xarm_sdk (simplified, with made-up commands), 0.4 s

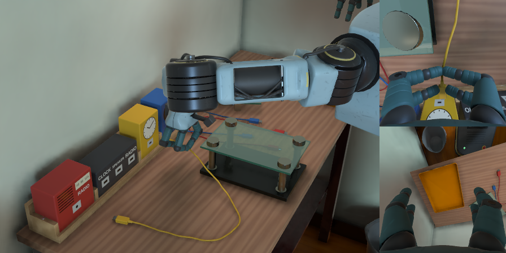R 363 -393 1077, 0 0 -100, 0 100 0, 112, tips 19 -66 131, 19 66 131, -19 66 131, -19 -66 131. L 433 284 848, 0 3 -100, -21 98 2, 0, tips 19 5 109, 19 -7 109, -19 -13 108, -19 12 108. Base. Camera -352 1058 1599, 60 -61 -52, -71 -70 1
right.set_servo_cartesian([362.6, -393.0, 1077.4, -180.0, -0.1, 179.9])
right.set_gripper_position(850)
right.move_thumb(18.6, -65.9, 131.1)
right.move_index(18.6, 65.7, 131.2)
right.move_middle(-18.6, 65.7, 131.2)
right.move_ring(-18.6, -65.7, 131.2)
left.set_servo_cartesian([433.5, 283.8, 848.0, 178.6, 0.5, -167.7])
left.set_gripper_position(0)
left.move_thumb(18.6, 5.4, 108.9)
left.move_index(18.6, -6.8, 109.2)
left.move_middle(-18.6, -12.6, 108.1)
left.move_ring(-18.6, 12.0, 107.9)
base.move(0.0, 0.0, 0.0)

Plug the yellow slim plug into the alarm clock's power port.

right.set_servo_cartesian([362.5, -392.8, 1077.5, -179.9, 0.0, 179.9])
left.set_servo_cartesian([435.7, 274.4, 848.0, 179.0, 0.4, -167.7])
left.set_gripper_position(2)
left.move_thumb(18.6, -1.2, 103.5)
left.move_index(18.6, 4.0, 100.8)
left.move_middle(-18.6, -3.2, 101.7)
left.move_ring(-18.6, 3.2, 101.6)
base.move(-0.2, -0.1, 0.0)
